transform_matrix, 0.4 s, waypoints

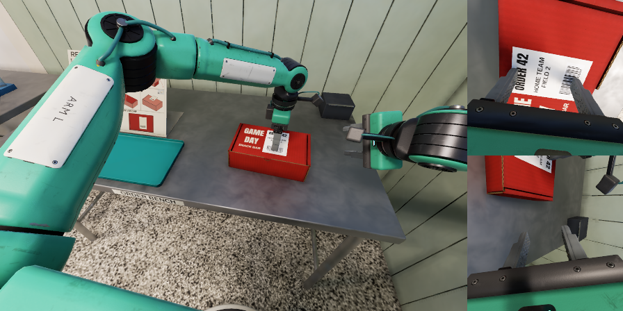R 562 -192 186, 73 23 -64, 61 20 77, 50. L 659 -20 90, 0 0 -100, -100 5 0, 83. Base. Head 12 44. Camera 135 14 500, 70 15 -70, 21 -98 0
right matrix: -0.299 0.610 0.734 0.562 0.954 0.196 0.226 -0.192 -0.006 0.768 -0.641 0.186; gripper: 0.050
left matrix: -0.052 -0.999 0.003 0.659 -0.999 0.052 0.004 -0.020 -0.004 -0.002 -1.000 0.090; gripper: 0.083
base: 0.000 0.000 0.000
head: 0.208 0.768

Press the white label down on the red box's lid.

right matrix: -0.297 0.609 0.736 0.562 0.955 0.196 0.222 -0.191 -0.009 0.769 -0.640 0.186; gripper: 0.049
left matrix: -0.053 -0.999 -0.001 0.659 -0.999 0.053 0.004 -0.019 -0.004 0.001 -1.000 0.096
base: 0.000 0.000 -0.001
head: 0.209 0.767
